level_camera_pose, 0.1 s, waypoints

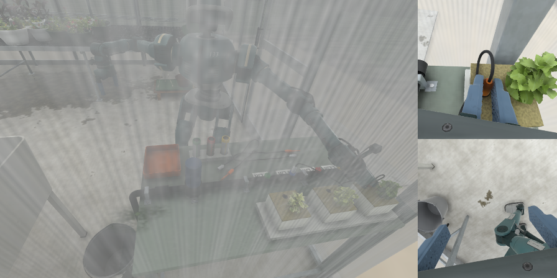R -536 514 1041, 0 100 0, 24 0 97, 110. L 623 533 448, 82 57 -1, -2 2 -100, 13. Base. Camera 644, 4 63 77, 100 -6 0
R366628510500600500524500597110 L656633362582557499498502400013 B500500500

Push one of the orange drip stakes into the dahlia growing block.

R366629510499600500523500597110 L656632362582557499498502400000
